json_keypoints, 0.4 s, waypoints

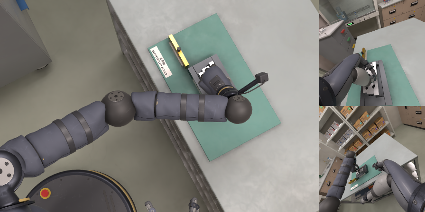R 431 43 260, 14 94 -32, 94 -23 -26, 96, tips 15 -12 123, 21 106 124, 4 106 125, -13 107 122, -28 104 102. L 681 354 88, 27 15 -95, 43 -90 -3, 1, tips 16 -36 124, 16 -58 125, 7 -45 63, -11 -43 56, -22 -42 51. Camera 424 111 1327, 4 17 -99, 96 -28 0
{"right": {"points": [413.9, -69.0, 298.9, 376.2, 56.6, 275.3, 485.1, 30.1, 245.3], "thumb": [14.9, -12.0, 123.1], "index": [21.1, 105.6, 124.2], "middle": [3.9, 106.3, 125.3], "ring": [-12.6, 106.7, 121.6], "little": [-28.1, 104.3, 102.2]}, "left": {"points": [649.4, 335.1, 202.3, 685.7, 344.3, 87.8, 676.8, 362.9, 88.3], "thumb": [15.8, -35.8, 124.0], "index": [16.3, -57.7, 125.4], "middle": [6.8, -45.0, 62.9], "ring": [-10.6, -42.8, 56.2], "little": [-22.3, -42.2, 50.9]}}

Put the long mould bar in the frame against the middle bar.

{"right": {"points": [413.7, -69.3, 298.9, 376.1, 56.3, 275.3, 484.9, 29.8, 245.3]}, "left": {"points": [647.4, 333.3, 196.5, 683.6, 342.6, 82.0, 675.0, 360.7, 82.5], "thumb": [17.0, -44.8, 121.1], "index": [17.6, -48.7, 122.4], "middle": [6.8, -45.1, 62.8], "ring": [-10.8, -43.0, 56.0], "little": [-21.9, -42.3, 51.0]}}
